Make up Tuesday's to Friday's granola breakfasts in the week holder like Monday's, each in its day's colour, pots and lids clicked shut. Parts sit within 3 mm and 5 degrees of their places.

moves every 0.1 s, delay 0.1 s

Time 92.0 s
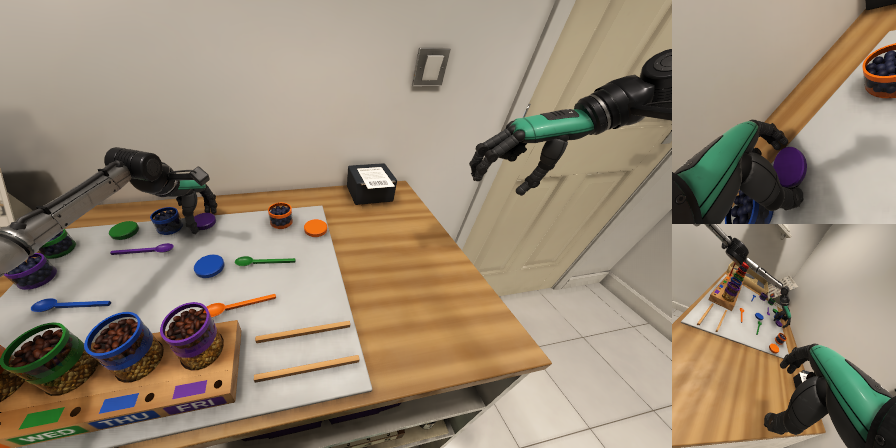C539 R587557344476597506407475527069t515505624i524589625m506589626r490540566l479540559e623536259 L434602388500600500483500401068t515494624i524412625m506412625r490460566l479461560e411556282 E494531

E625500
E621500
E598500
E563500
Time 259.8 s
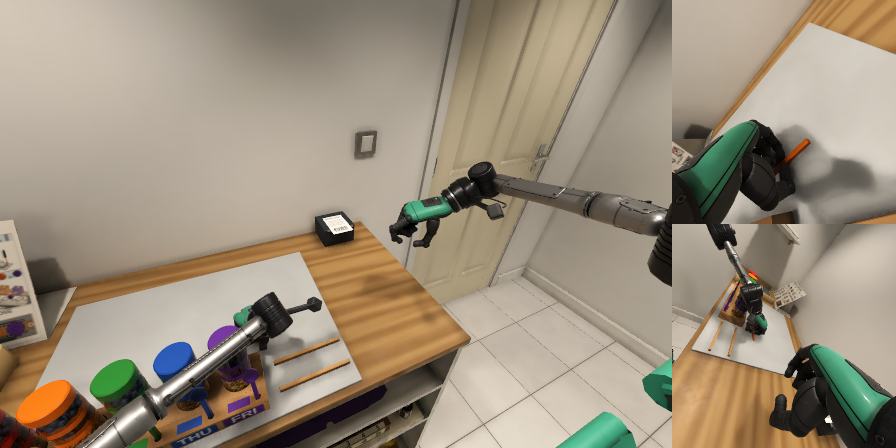C533 R545596376475597500403475498015t517526606i517568608m507544575r490541566l479539560e602541302 L455647349483598491549501413002t517466606i518441607m506456574r490460566l478461559e428586261 E477531

Lt500497500i500504500
Li500505500
Lt500497500
Lt500501499i500501499
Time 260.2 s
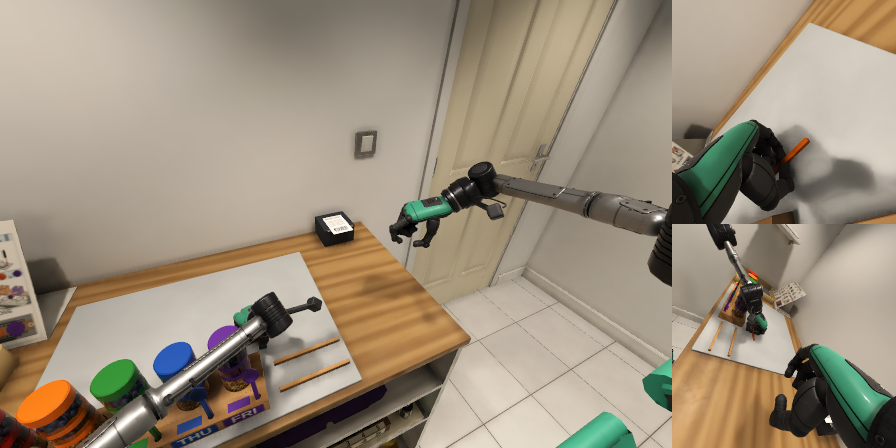C533 R545596376475597500403475498015t517526606i517568608m507544575r490541566l479539560e602541302 L455647350483598492549501413000t517464607i518444608m506456574r490460566l478461559e428586261 E477531

Lm500500498r500500499l501500499
Lm500500497r500500498l501500498
Lt501499500i500502500r500500497
Lm500500498l500499498
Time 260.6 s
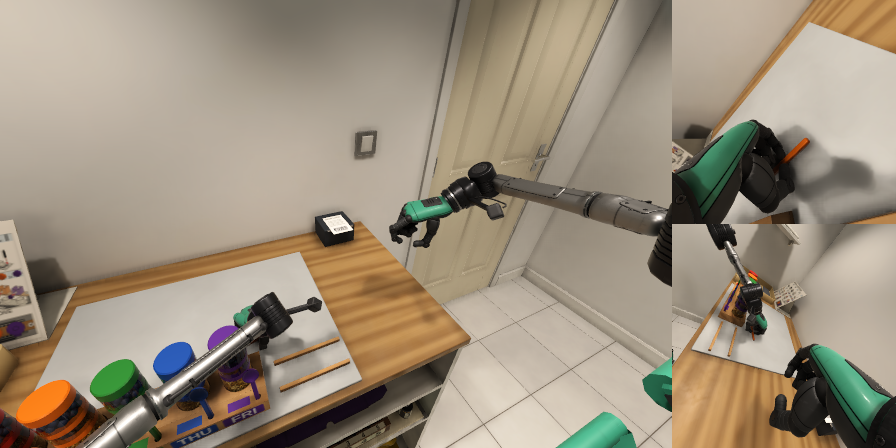C533 R545596376475597500403475498015t517526606i517568608m507544575r490541566l479539560e602541302 L455647349483598491549501413000t517465606i519443607m506456572r490460564l479461558e428587261 E477531

hold
hold
hold
L500497499
L500493499
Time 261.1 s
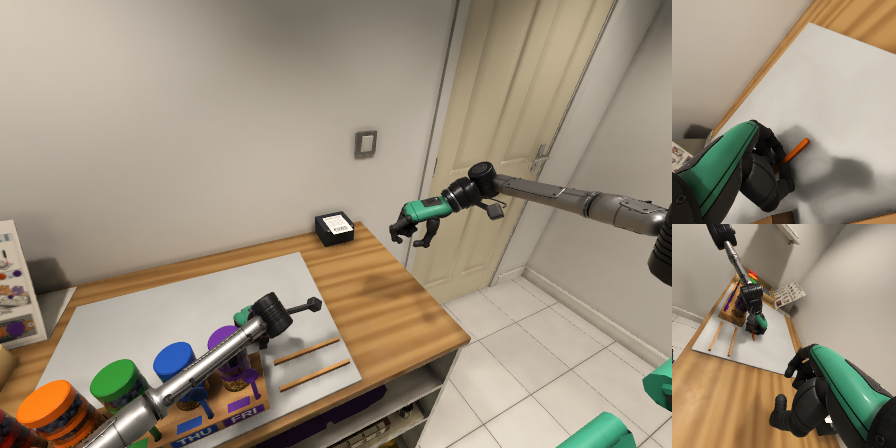C533 R545596376475597500403475498015t517526606i517568608m507544575r490541566l479539560e602541302 L455647349483598491549501413000t518464606i519444608m506456571r490460563l479460557e428586261 E477531

L500490500
L501487500
L505480499501503498500e490495501
L508473499502506495500e484494498
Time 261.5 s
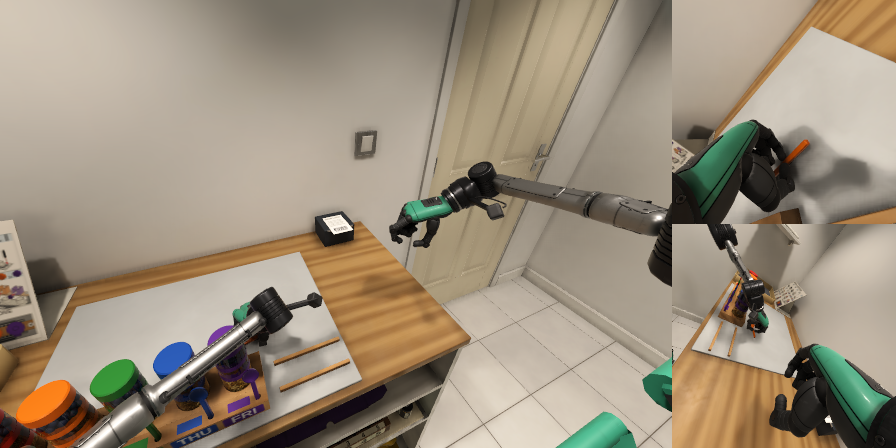C533 R545596376475597500403475498015t517526606i517568608m507544575r490541566l479539560e602541302 L455643349483598491549501413000t518464606i519445607m506456571r490460563l479460557e427586261 E477531

L509472498503510492500
L509474498504513489500t499499500i500502500m500500504r500500503l500501503
L508479498504515490500t500496500i501504500
L507481499503516492500
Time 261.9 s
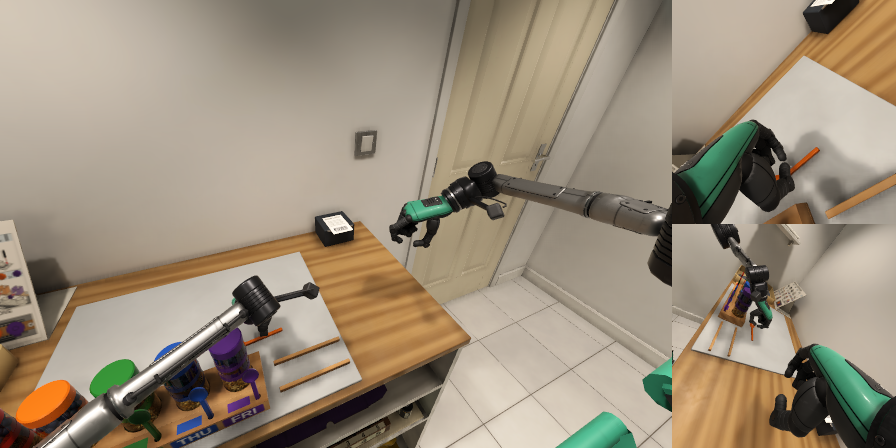C533 R545596376475597500403475498015t517526606i517568608m507544575r490541566l479539560e602541302 L460631348495600499532500405000t517463606i519447608m507457573r490460565l478461559e417584257 E477531

L507482499501518495500t500496500
L507482499501519498500t500496500i500501500
L507485499503517501500t500500499
L505491499t500499499i500502499m500500498r500500499l501500499
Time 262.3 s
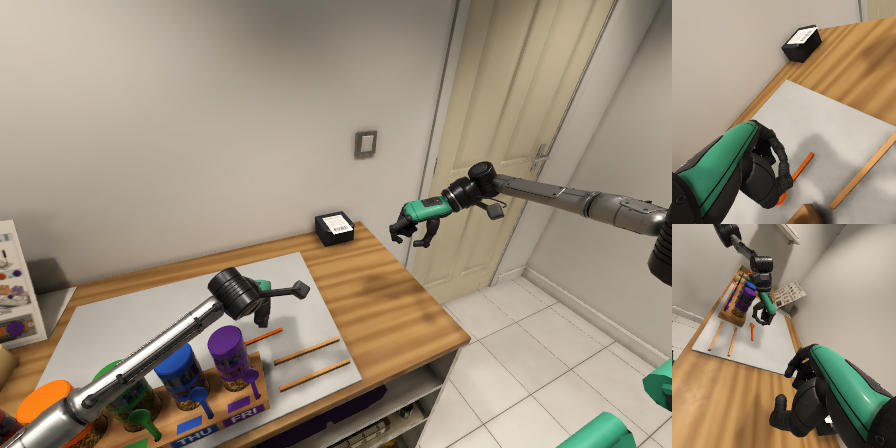C533 R545596376475597500403475498015t517526606i517568608m507544575r490541566l479539560e602541302 L463624348499600502508502400000t517460607i519448608m506456574r490460566l478461560e412582255 E477531

L502497499501503501500i500503499m500500497r500500498l501500498
L500500500r500500497
Lm500500498l500499498
L500498500
L500491500t500501500i500498500r500499500l500499500
